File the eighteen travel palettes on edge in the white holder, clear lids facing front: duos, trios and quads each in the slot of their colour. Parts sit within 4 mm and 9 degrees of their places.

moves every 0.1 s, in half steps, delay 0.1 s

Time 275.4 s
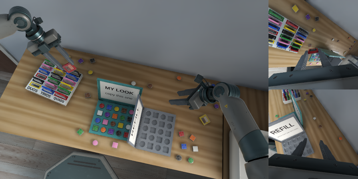C568 R565706319459589521569515571058e595628220 L431697351541589480588467534045e334644316

R621560466479518474500 L383534512528540520500e450482482
R621558465479518474500e497502519 L383532512526540520500
R621560466481518476500e495504522 L384532514526540520500
R620560467483518473500e495506528 L385536511524542523500
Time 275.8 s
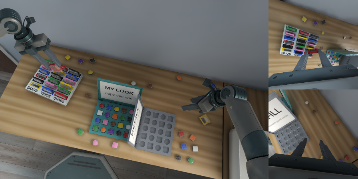C568 R586717313475596513578512561058e595629222 L411704353526596488597475506045e323641312

R618564467483518473500e493510529 L387540511523542523500
R614570468483518473500e491516537 L391546512521542524500
R606574470485518473500e491520544 L397552510521542524500
R590576473486516477500 L409560509518538522500
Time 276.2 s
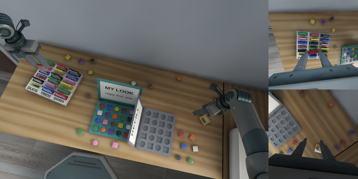C568 R604728309488599506585507552058e594631226 L394711355512599495598487482045e316640309

R571570479488514478500 L425564507514534521500
R550558485492510484500 L447558503510526516500
R530542490495508487500 L468546502507518513500
R517526494 L484528500
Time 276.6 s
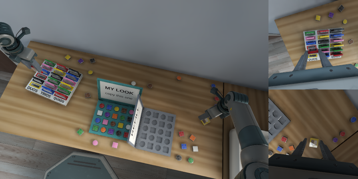C568 R614739306498600501589501546058e593634232 L384720356502600500594498466045e314643307

hold
R501502498
hold
hold
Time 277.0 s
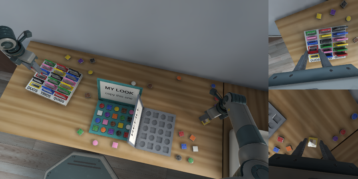C568 R615740306500600500589500545058e592635232 L384722356500600501593500464045e314644307

hold
hold
R498496499
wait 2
R498500499 L498508499
R498506499 L498518499498502501500
R498516499 L498536499496502501500
R497524497 L498548499
R497528497 L498556499496500501500
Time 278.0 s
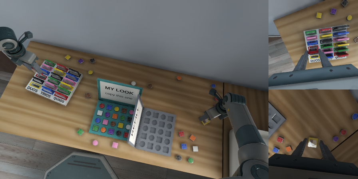C568 R615742306500600500589500545058e592636233 L383725356500600500593500464045e315646307

R497528497 L498556499
R497520497 L498552499
R499514498 L498544499
R499506498 L498532499
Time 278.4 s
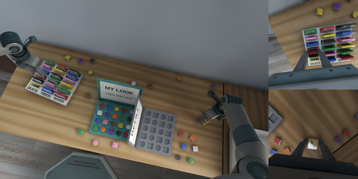C568 R615746305500600500589500545058e592637234 L383734357499600498593500464045e317650307

hold
L498508499
hold
L499502498
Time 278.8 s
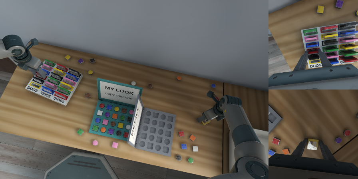C568 R615747305500600501589500545058e591638234 L383737357500600499593500464045e317651307

R498498499499500498476 L499502498500500500510
L499502498500500500508
hold
hold
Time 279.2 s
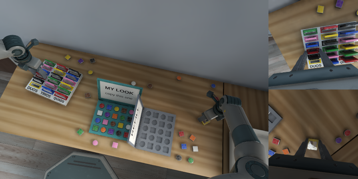C568 R615747306500600500589500545045e591638234 L383738357500600499593500464053e317652307

R498490499 L498494499
R498480499501504502500 L498486499
R496460499501510504500 L499472498499498498500
R494436500503520505500 L501456498499494496500e497476505
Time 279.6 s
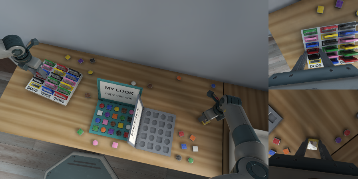C568 R615745306500600500590500544045e592637234 L383736357500600499593500464053e317651307

R492416500504530509500 L508440498498488494500
R487404499503540512500 L515424496496482491500
R482398503504546515500 L527416493493478489500
R474398505504548515500 L540412494491472488500
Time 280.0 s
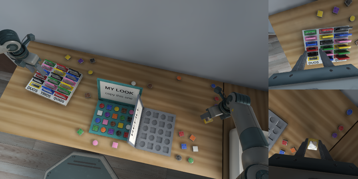C568 R614732306495600503596504526045e594632228 L386726356504600497596496472053e316646307

R467400507502550516500 L551416491490468486523
R459404509503550518500e507472478 L563422490488466485500
R449408511501550518500e506474482 L571428488488466485500
R441414513501550518500e506478482 L578434488486466485500
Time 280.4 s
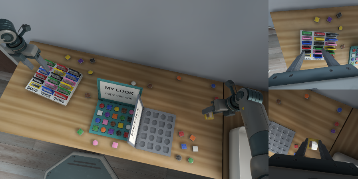C568 R608717307487599507599513500045e595628223 L395714355512599493599487489076e318643309

R432422516499550519500e501482487 L584440489486466487500
R426428517499550519500e499484490 L586444488486466487500
R418436517497550519500 L592450487484466488500
R414444518495550522500 L591454485484466486500
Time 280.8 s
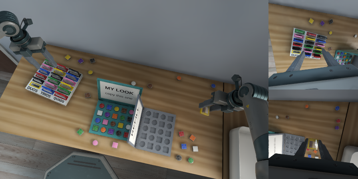C568 R598706310480597511594522473045e596625220 L408705354520597489598480509076e324641313

R409452522495550522500 L593456484482468486500
R405460523495550522500 L594460486482468488500e554494523
R401468524493548522500 L595460486482468488500
R399474524493548522500 L597462485480468489500
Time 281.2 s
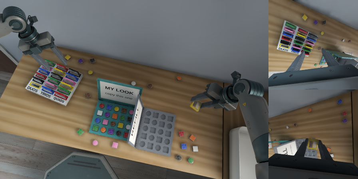C568 R583700314473595515580531449045e596624219 L423699352529594484593476527076e332641316

R399478524491548523500 L595462486480468489500
R399480524491548523500 L595464486479468489500
R399482524490548525500e495492522 L595464486479468489500
R398484522490546525500 L595464486479468489500
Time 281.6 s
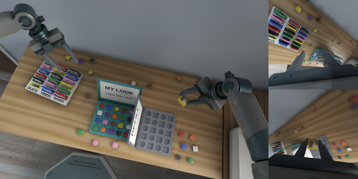C568 R568697318465592518560537429045e595624220 L438693350538590479585475546076e340641319

R398486522488546526500 L597462485479468491500
R396486523488546526500 L597464485477470491500
R396486523486546526500 L597462485477470491500
R397486525486544526500 L595464486475470490500
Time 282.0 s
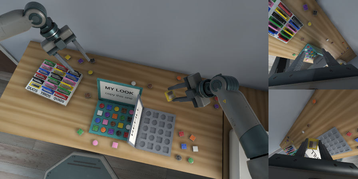C568 R553695321458588522535538415045e595623223 L454688348545586476575478562076e350641322

R397486525484544527500 L597464483475470490500e565502510
R397486525484544527500 L597466483475470490500e562498509
R398486522484544527500 L597466483475472492500
R398486522483542529500e491494535 L596470481473472492500
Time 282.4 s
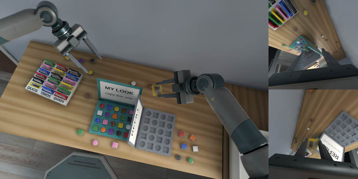C568 R539694325453584525512534407045e594623226 L467683346552581472565484574076e357641323

R398486522483542529500 L597476477473474492500
R399484524481540530500 L597482475474474494500
R399482526481540530500 L590490473476478494500
R399482526479540530500 L582494473480482495500
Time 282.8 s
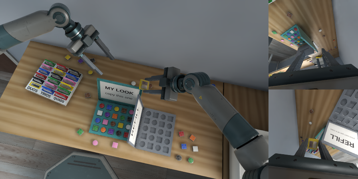C568 R522692329445579528483523404045e592622233 L484680343560574469552494585076e370642323

R400478528479538530500 L567500472486486495500
R398474530478536528500 L550502477491492496500
R405470531482532525500 L533504483
R413470531485526521500 L518502489498498499500
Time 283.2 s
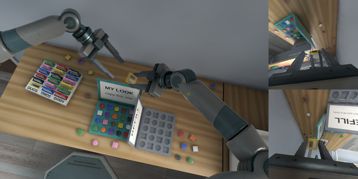C568 R507689334439573531462508408045e590621241 L494680340563571467547499588076e376644323

R432474526489518515500e478480549
R453480516e484486535
R471486509497506505500 L498498499500500500465
R485490504 L496496499
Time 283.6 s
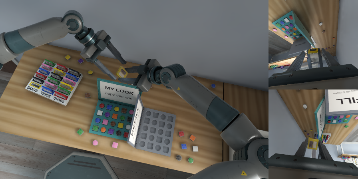C568 R498686338437571533454501411045e587618247 L495681339563570467546500589068e377644323

R490494503
hold
hold
L499498498502498499494
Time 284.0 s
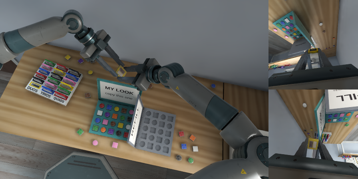C568 R497685338437571533454500411045e587618247 L495680339563571467547500588045e377644323

L499498496
hold
hold
L499498498500500500500
hold
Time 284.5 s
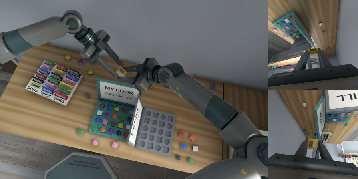C568 R497685338437571533454501411045e587618247 L494680339563571467546500589045e376644323

hold
hold
hold
R497496497500500500511
hold
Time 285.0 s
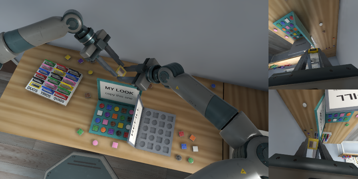C568 R497685338437571533454500411045e587618247 L494680339562571467547500588045e377644323

hold
R498498499
R501496498500500500518 L492496500
R507494494 L481494505502502499500
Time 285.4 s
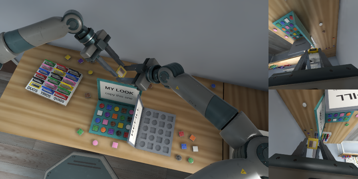C568 R497685338437570533454500411070e587618247 L495680339563571467546500589045e377644323

R517492487 L460494512506506500500
R528486480 L433494520513510501500
R542482472 L406498520521518503500e439484503
R555476467 L385506519528524505500
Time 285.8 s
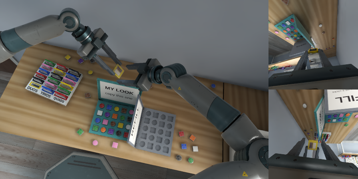C568 R500684337437570533454500411074e589619243 L489680342561572468549497587045e371643323

R561474464 L375516514533530508500
R561476464 L370524509535534509500
R550478470 L369530503535538509500
R538484478 L368536501534540510500
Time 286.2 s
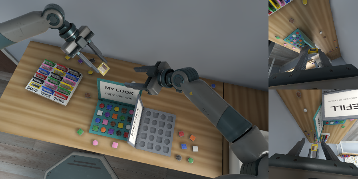C568 R508681332437570533454500411074e591619236 L472682344555578472560486579045e360641323

R523488486 L367538497532540510500e418498486
L367540497532540512500e419496484
L367540495530540513500e416492480
L368540495530542513500
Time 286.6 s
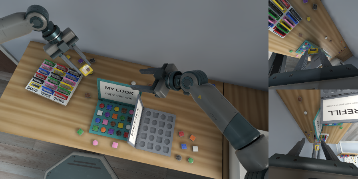C568 R514679329437570533454500411074e593620231 L450689344544587477578476558045e343641320

L368540495528542513500
L369540497526544514500
L369540497526544514500
L369540497525544516500
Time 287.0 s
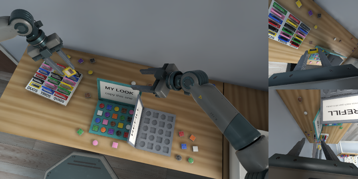C568 R514679329437570533454500411074e593620231 L432695343535592482589474538045e333641317

L368542495523544517500
L368542495521544517500e431496466
L369542497521544517500e431492464
L369542497521546517500
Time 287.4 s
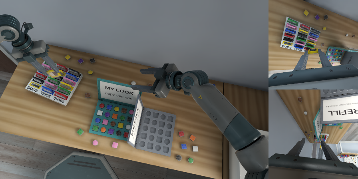C568 R514679329437570533454500411074e593620231 L410702343522597488597479509045e318640310

L373548496519546518500
L377554497518546520500
L387564496513544519500
L404570498513540519500
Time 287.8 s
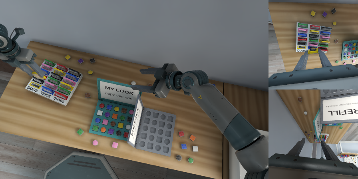C568 R514679329437570533454500411074e593620231 L390710343510599494598489483045e308641303

L427568498510534516500
L452556498507524513500
L472540497504516507500
hold
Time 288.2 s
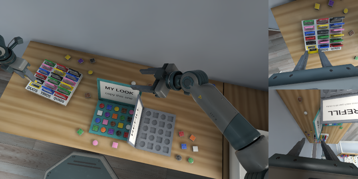C568 R514679329437570533454500411074e593620231 L379720343501600498594498466045e305644300

hold
hold
hold
hold
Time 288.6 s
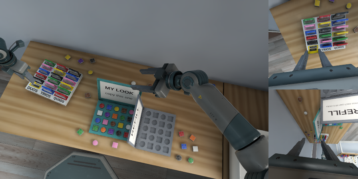C568 R514679329437570533454500411074e593620231 L378722343500600499593499464045e305644300

L499508498
L499518498
L499536496502498499500
L499548496502498501500
L498556499e509520502
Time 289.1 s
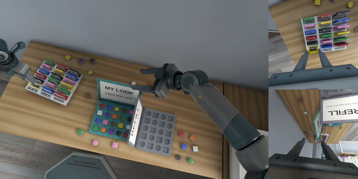C568 R514679329437570533454500411074e593620231 L378726342500600499593499464045e305647300

L498556499
L498552499
L499544498
L499530498
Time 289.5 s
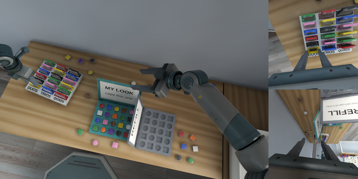C568 R514679329437570533454500411074e593620231 L378735342500600499593500465045e307650300

L499518498500500500510
L500508500500500500508
hold
hold
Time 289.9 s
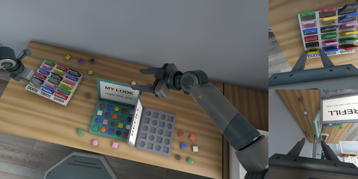C568 R514679329437570533454500411074e593620231 L378738342499600499593500464053e307651300

L498496499
L498484499
L498468499
L499438498
L499410498
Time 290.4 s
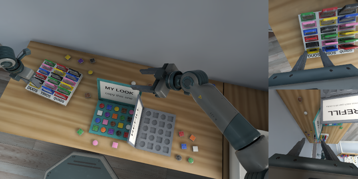C568 R514679329437570533454500411074e593620231 L378735343500600499593500464053e307649300

L499388496
L499378498500500500537
L499394496
L499418496e497460505
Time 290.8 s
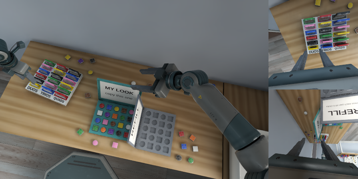C568 R514679329437570533454500411074e593620231 L378721342500600500593500465062e305644300

L498450499e499470504
L498474499e501482504
Le503494503
L499494498
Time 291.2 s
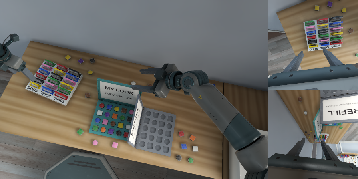C568 R514679329437570533454500411074e593620231 L378711342500600499593500465090e304638301

L499496498
hold
hold
hold
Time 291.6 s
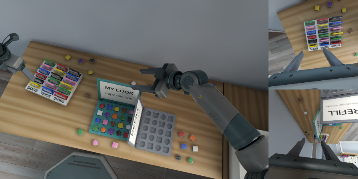C568 R514679329437570533454500411074e593620231 L378710342499600499593500465090e304638301

hold
hold
hold
hold
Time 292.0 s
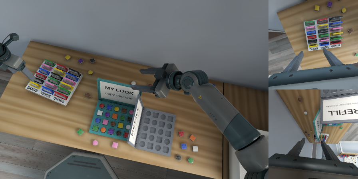C568 R514679329437570533454500411074e593620231 L378710342499600499593500465090e304638301

hold
hold
hold
hold
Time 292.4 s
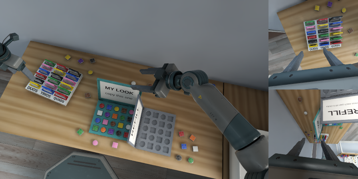C568 R514679329437570533454500411074e593620231 L378710342499600499593500465090e304638301

done
